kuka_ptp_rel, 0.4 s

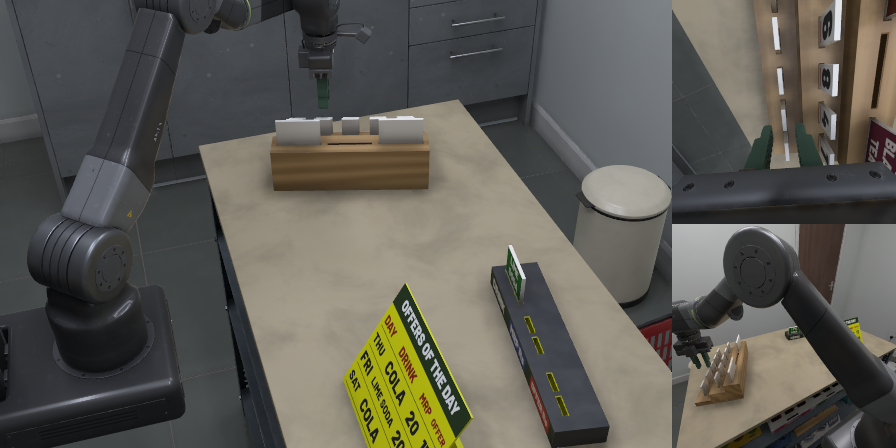R joints -48 55 47 0 78 65, 557 448 125, 0 -1 -100, -29 -96 1, 26. Torso joints 453. Base. Camera 196 -1114 1047, 18 77 -62, 96 -26 -4

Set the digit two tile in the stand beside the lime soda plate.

PTP_REL {A1 -0.07, A2 0.78, A3 0.89, A4 0.19, A5 -1.85, A6 0.21}
